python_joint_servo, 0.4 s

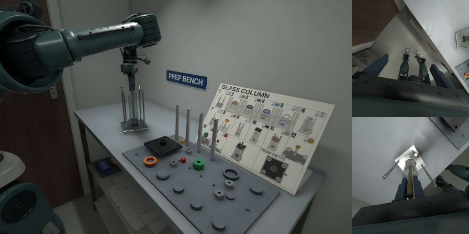R joints 109 44 -111 88 -76 83 -63, 513 -246 219, 0 0 -100, -97 -25 0, 15. L joints 108 39 -82 108 -70 104 -107, 393 137 338, 0 0 -100, 0 -100 0, 110. Torso joints 490. Base. Camera -299 -676 412, 91 22 -36, 25 -97 3
right.servo_j([1.910, 0.760, -1.939, 1.544, -1.323, 1.451, -1.096])
right.gripper.move(0.015)
left.servo_j([1.894, 0.681, -1.429, 1.890, -1.215, 1.810, -1.870])
left.gripper.move(0.110)
torso.move(0.490)
base.move(0.000, 0.000, 0.000)

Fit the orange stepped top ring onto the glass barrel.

right.servo_j([1.915, 0.760, -1.936, 1.542, -1.319, 1.458, -1.097])
right.gripper.move(0.028)
